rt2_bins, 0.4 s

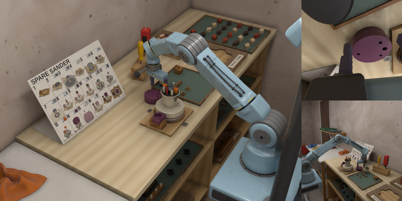R 667 -163 877, 0 0 -100, -98 20 0, 72. Base. Camera -183 1172 1948, 44 -67 -60, -84 -54 -1

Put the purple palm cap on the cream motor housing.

0 129 129 115 128 128 128 0 128 128 128
